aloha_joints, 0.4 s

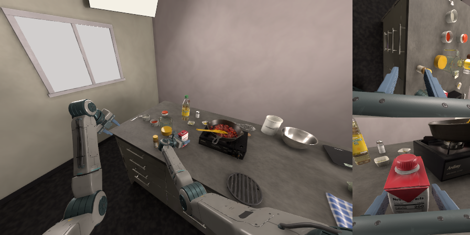R joints 41 -9 48 -79 -71 -96, 800 -313 57, 42 -86 -29, -90 -44 1, 79. L joints 53 -6 86 12 -109 -130, 758 134 283, 46 -28 -84, 51 -69 51, 50. Torso joints 811. Camera 142 -28 670, 82 -27 -51, -31 -95 0
[0.917, -0.105, 1.509, 0.202, -1.908, -2.263, 0.46, 0.719, -0.160, 0.839, -1.381, -1.239, -1.671, 0.72, 0.811]

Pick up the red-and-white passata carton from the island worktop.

[0.917, -0.105, 1.509, 0.202, -1.908, -2.263, 0.46, 0.720, -0.159, 0.842, -1.374, -1.240, -1.674, 0.61, 0.811]
